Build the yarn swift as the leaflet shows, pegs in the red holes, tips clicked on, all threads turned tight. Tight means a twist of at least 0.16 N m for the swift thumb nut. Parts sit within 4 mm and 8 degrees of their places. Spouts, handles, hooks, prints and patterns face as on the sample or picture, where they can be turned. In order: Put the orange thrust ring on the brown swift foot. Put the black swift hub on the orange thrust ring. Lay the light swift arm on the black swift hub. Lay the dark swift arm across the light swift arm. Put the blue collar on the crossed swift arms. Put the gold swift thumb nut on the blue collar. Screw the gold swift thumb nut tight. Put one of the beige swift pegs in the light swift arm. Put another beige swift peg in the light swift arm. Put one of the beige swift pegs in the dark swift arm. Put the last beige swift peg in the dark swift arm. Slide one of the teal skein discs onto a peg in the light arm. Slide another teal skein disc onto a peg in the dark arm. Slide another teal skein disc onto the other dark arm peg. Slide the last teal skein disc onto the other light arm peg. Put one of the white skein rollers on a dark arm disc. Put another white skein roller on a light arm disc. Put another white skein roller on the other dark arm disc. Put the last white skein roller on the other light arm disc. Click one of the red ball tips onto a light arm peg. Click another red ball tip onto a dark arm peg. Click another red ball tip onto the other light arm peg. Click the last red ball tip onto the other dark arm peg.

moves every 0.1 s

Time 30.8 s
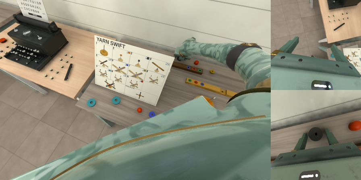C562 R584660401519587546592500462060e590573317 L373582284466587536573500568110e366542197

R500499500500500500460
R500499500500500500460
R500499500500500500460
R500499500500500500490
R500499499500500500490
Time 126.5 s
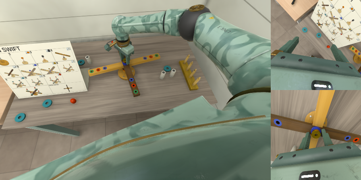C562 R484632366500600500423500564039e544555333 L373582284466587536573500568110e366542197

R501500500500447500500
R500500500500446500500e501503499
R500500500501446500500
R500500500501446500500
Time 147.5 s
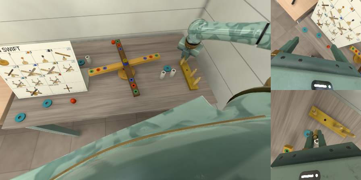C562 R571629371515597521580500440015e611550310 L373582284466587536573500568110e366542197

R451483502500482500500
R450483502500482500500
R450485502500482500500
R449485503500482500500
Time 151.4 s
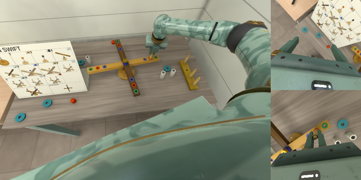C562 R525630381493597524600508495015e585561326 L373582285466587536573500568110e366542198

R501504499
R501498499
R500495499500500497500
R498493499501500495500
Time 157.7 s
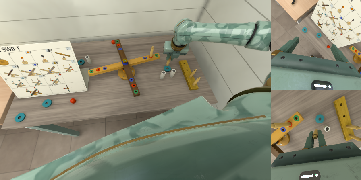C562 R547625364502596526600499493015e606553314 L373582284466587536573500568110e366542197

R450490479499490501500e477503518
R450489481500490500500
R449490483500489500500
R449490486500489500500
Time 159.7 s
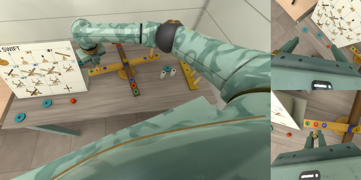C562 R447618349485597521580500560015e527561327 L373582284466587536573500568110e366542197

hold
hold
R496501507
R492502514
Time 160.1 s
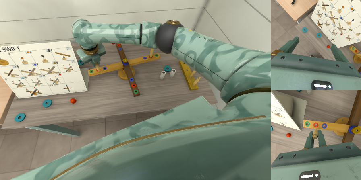C562 R446618350485597521580500560015e526561326 L373582284466587536573500568110e366542197

R492505513
R494507508
R498508503
R500508500
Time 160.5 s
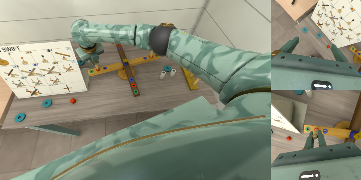C562 R443621354485597521580500560015e522562324 L373582284466587536573500568110e366542197

R499509499501500498500
R498508499501500496500
R497508499502500495500
R498507499502500495500
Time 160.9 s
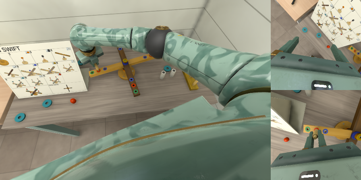C562 R443625354489597522580495560015e518563322 L373582284466587536573500568110e366542197

R499504499
R500502499500500499500
hold
hold
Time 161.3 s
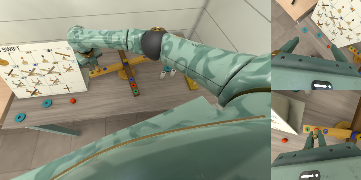C562 R442626354492597523580492560015e515562321 L373582284466587536573500568110e366542197

R501504500
R501507500500500500500
R501509500
R501510500
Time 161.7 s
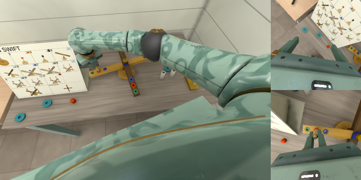C562 R442628354492597524580492560015e515563320 L373582285466587536573500568110e366542197

R501510500
R502510500
R502510500
R502511500
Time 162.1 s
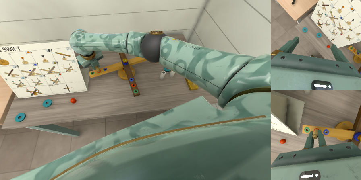C562 R442630354492597524580492560015e515564320 L373582285466586537573500568110e366542198

R502511501
hold
hold
R502504500
R501499500
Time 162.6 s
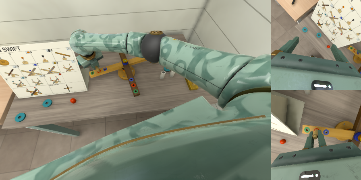C562 R442629354492597524580492560015e515564320 L373582285466587536573500568110e366542198

R502496501498500502500
R503493501498500505500
R503492500498500506500
R503493500498500505500
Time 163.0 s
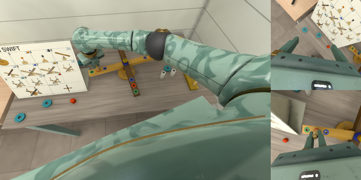C562 R443627354486597522580498560015e520564322 L373582284466587536573500568110e366542197

R502496500
R501498500500500500517
hold
R500499500500500500500
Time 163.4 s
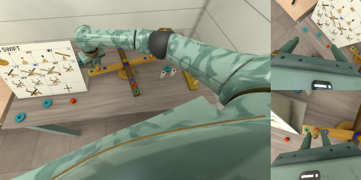C562 R443626354485597521580500560032e521564323 L373582284466587536573500568110e366542197

hold
R500498499
R500487499
R501473500
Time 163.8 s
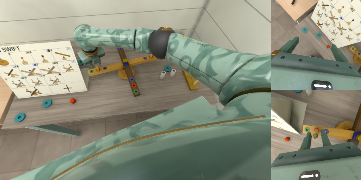C562 R443624354484597521580500560032e522563324 L373582284466587536573500568110e366542197

R506460500500503500500e509478511
R515456499500505500503
R532467497500507500500
R548483496499510499500
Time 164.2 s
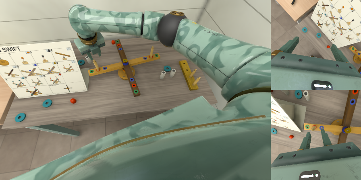C562 R450608354485596522584500555035e530556330 L373582285466587536573500568110e366542197

R556494495499511499500
R558501494499511500500
R558505494499511500500
R558507494499511499500
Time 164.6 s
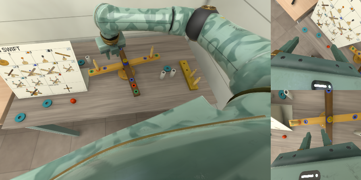C562 R474607351488596524591501541035e553555334 L373582285466587536573500568110e366542197

R558509495499511499500
R558510495499512499500
R558510494499512499500
R558510494500511499500
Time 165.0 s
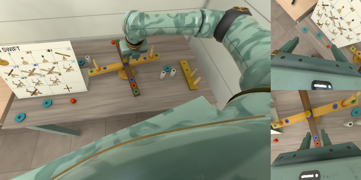C562 R498611349493597525597501525035e575555331 L373582284466587536573500568110e366542197

R557510495500511499500
R558510494499511499500
R557509494499511500500
R557509494500511500500
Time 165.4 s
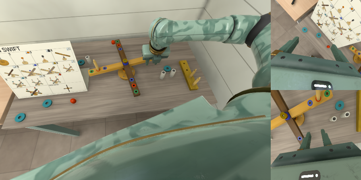C562 R523615347497597526600501509035e596553322 L373582284466587536573500568110e366542197

R557509495500511499500
R557509495499511499500
R556509494499511500500
R556509494500511500500
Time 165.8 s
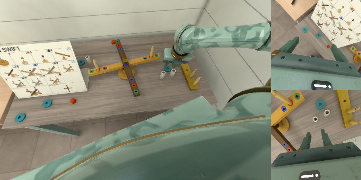C562 R547619345501597525600501492035e613548308 L373582284466587536573500568110e366542197

R556509495500511499500
R556509495500511499500
R555510495500511500500
R555512494500511500500
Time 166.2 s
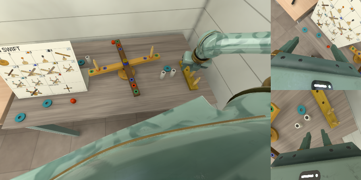C562 R571623342506597525597500476035e624540293 L373582284466587536573500568110e366542197

R554515494500511500500
R550517495500510500500
R535519497500507499500
R521520498500505499500
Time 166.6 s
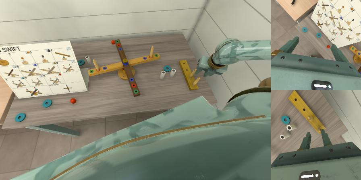C562 R591630340509597524593500463035e627535285 L373582285466587536573500568110e366542197

R508513499
R502505499
hold
hold
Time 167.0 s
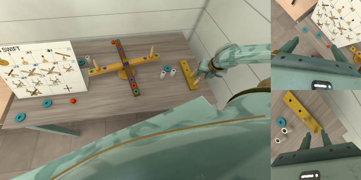C562 R594634340510597524592500461035e627535286 L373582285466587536573500568110e366542197

R499507500
R498516500
R498523500
R500525500
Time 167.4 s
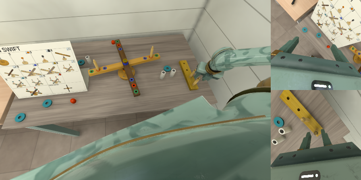C562 R593640340510597524592500461035e626539289 L373582285466587536573500568110e366542197

R500521499
R500516499
R500509500
hold
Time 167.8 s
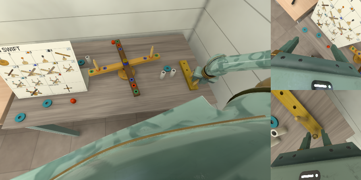C562 R593647340510597524592500461035e624542292 L373582284466587536573500568110e366542197

hold
R500499500500501500465
hold
hold
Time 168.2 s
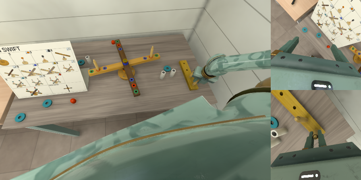C562 R593647340511597524592500460015e624542292 L373582285466587536573500568110e366542197

hold
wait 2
R500486499500499500500
R497473499
R482468495500496500500
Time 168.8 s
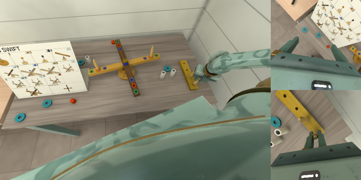C562 R592642340510597524592500461015e625539290 L373582284466587536573500568110e366542197

R465470492500493500500
R454475491500492500500
R449481490500492501500
R447485489500492501500
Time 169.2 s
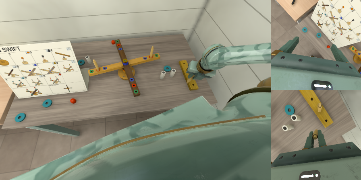C562 R575631336507597525596500471015e625540292 L373582284466587536573500568110e366542197

R447486488500492500500
R447488488500492500500e480518530
R446489489500492500500e474519534
R446488490500491500500
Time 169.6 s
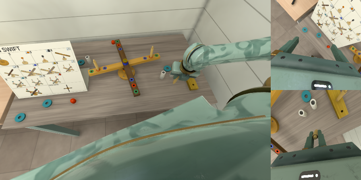C562 R551625332504596526599500483015e616548304 L373582284466587536573500568110e366542197

R446489488499491500500
R446489488500492500500
R446490488500492500500
R445490488500492501500
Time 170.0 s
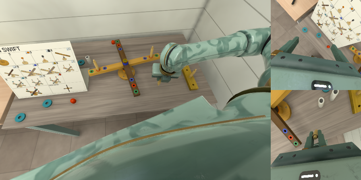C562 R528621327501596526600500496015e599557319 L373582284466587536573500568110e366542197

R446491488499492501500
R448492488500492500500
R450494489500492500500
R459498491500494501500
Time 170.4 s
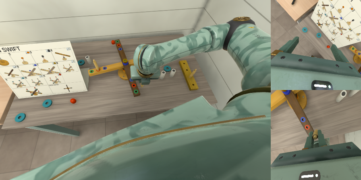C562 R505617322498597526600500508015e575560329 L373582284466587536573500568110e366542197

R470502494500495501500
R485502497
R495501498
R500500499
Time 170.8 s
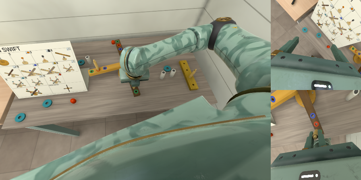C562 R497618320496597526599500512015e567561331 L373582285466587536573500568110e366542197

hold
hold
hold
R501501510
R501502518
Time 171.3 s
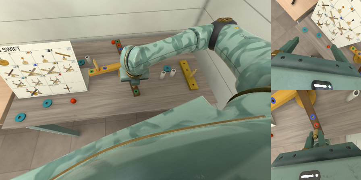C562 R497618322496597526599500512015e568561331 L373582285466587536573500568110e366542197

R500505517
R500508511
R500509505
R500508500
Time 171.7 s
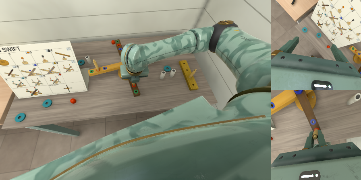C562 R497622327496597526599500512015e569563330 L373582284466587536573500568110e366542197

R501508498502500500500
R501507498504500501500
R501506497505500501500
R501506497504500501500
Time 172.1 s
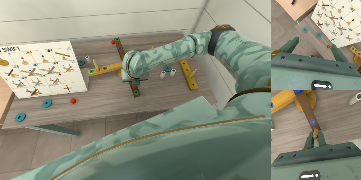C562 R497625326495595532599501512015e569566329 L373582285466587536573500568110e366542197

R501504498502500501500
hold
hold
hold
R500504500
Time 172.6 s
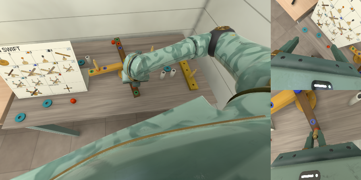C562 R497625326495594533599502512015e570567328 L373582285466587536573500568110e366542197

R500507500
R500508500
R500509500
R500510500
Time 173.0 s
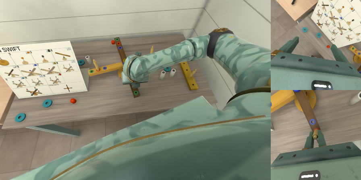C562 R497628326495594533599501512015e569568328 L373582285466587536573500568110e366542197

R501511501
R501511501
R501510501
hold
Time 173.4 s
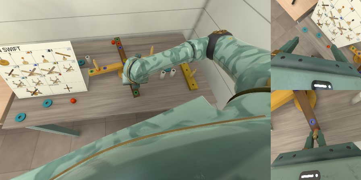C562 R497630327494594534599502512015e569569328 L373582285466586537573500568110e366542198

R501509501
hold
hold
R501503500
R501497500
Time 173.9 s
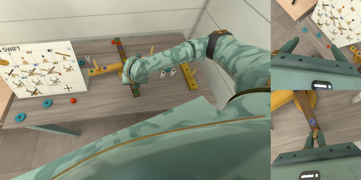C562 R497629326495594533599502512015e569569328 L373582285466587536573500568110e366542197

R501495501497500499500
R500493502495500499500
R500492502495500499500
R500494501496500499500
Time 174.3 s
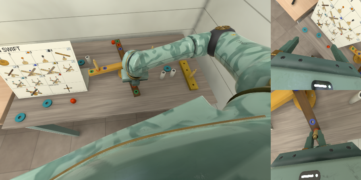C562 R497627327496596527599501512015e570566329 L373582285466587536573500568110e366542197

R499497501
R499499500500500499517
R500499500
R501499500500500500500
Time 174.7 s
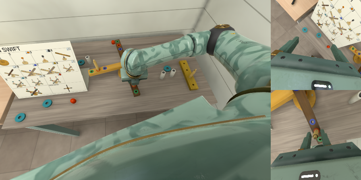C562 R497626327497597526599500512032e569566329 L373582285466587536573500568110e366542197

hold
R500498500
R500487500
R500473500
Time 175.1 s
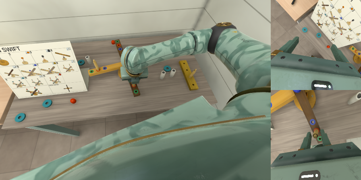C562 R497622327497597526599500512032e569564329 L373582284466587536573500568110e366542197

R500460500500500500503
R500453501
R499454503
R498461504
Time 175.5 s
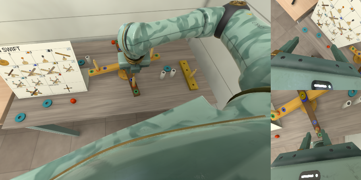C562 R497603328497597526599500512035e568552333 L373582285466587536573500568110e366542197

R499477502
hold
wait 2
R500500500
hold
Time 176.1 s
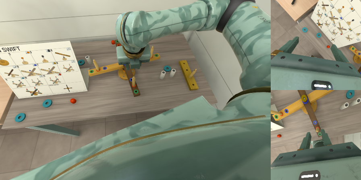C562 R496600328497597526599500512035e568547334 L373582285466587536573500568110e366542197

B503502499
B509505499
B516508498
B521510497
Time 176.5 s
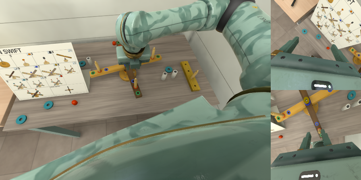C562 R496600328497597526599500512035e569547334 L373582285466586537573500568110e367542196

B524512496
B525513496
B525513496
B524513497
